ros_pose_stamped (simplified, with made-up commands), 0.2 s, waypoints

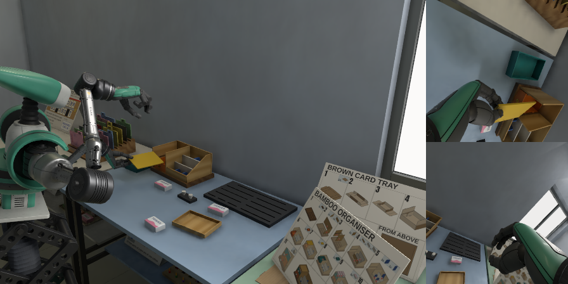R 399 -268 1255, 50 0 -87, 87 1 50, 18, tips 15 30 124, 24 63 125, 7 63 125, -10 41 66, -21 39 59. L 511 239 880, 97 -20 -14, 8 -29 95, 0, tips 14 -40 125, 23 -54 125, 7 -54 126, -10 -43 56, -22 -41 51. Base. Camera -57 -1499 1605, 49 81 -33, 86 -51 1
right_pose: {position: {x: 0.3995, y: -0.2678, z: 1.2548}, orientation: {x: 0.681, y: 0.685, z: 0.182, w: 0.184}}
right_gripper: {position: 0.0182}
right_thumb: {thumb_x: 0.0150, thumb_y: 0.0302, thumb_z: 0.1243}
right_index: {index_x: 0.0235, index_y: 0.0635, index_z: 0.1250}
right_middle: {middle_x: 0.0067, middle_y: 0.0633, middle_z: 0.1254}
right_ring: {ring_x: -0.0098, ring_y: 0.0405, ring_z: 0.0657}
right_little: {little_x: -0.0214, little_y: 0.0387, little_z: 0.0593}
left_pose: {position: {x: 0.5110, y: 0.2391, z: 0.8799}, orientation: {x: 0.646, y: 0.394, z: 0.480, w: 0.445}}
left_gripper: {position: 0.0000}
left_thumb: {thumb_x: 0.0141, thumb_y: -0.0396, thumb_z: 0.1246}
left_index: {index_x: 0.0234, index_y: -0.0540, index_z: 0.1246}
left_middle: {middle_x: 0.0066, middle_y: -0.0539, middle_z: 0.1257}
left_ring: {ring_x: -0.0104, ring_y: -0.0431, ring_z: 0.0556}
left_little: {little_x: -0.0219, little_y: -0.0414, little_z: 0.0508}
base: {forward: 0.0000, left: 0.0000, turn_left: 0.000}

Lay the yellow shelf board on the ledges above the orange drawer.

right_gripper: {position: 0.0184}
right_thumb: {thumb_x: 0.0153, thumb_y: 0.0309, thumb_z: 0.1244}
right_middle: {middle_x: 0.0067, middle_y: 0.0627, middle_z: 0.1254}
right_ring: {ring_x: -0.0098, ring_y: 0.0406, ring_z: 0.0655}
right_little: {little_x: -0.0212, little_y: 0.0386, little_z: 0.0593}
left_pose: {position: {x: 0.5129, y: 0.2398, z: 0.8807}, orientation: {x: 0.647, y: 0.388, z: 0.481, w: 0.447}}
left_gripper: {position: 0.0005}
left_thumb: {thumb_x: 0.0166, thumb_y: -0.0667, thumb_z: 0.1126}
left_index: {index_x: 0.0211, index_y: -0.0436, index_z: 0.1201}
left_middle: {middle_x: 0.0048, middle_y: -0.0419, middle_z: 0.1197}
left_ring: {ring_x: -0.0106, ring_y: -0.0434, ring_z: 0.0554}
left_little: {little_x: -0.0214, little_y: -0.0414, little_z: 0.0507}
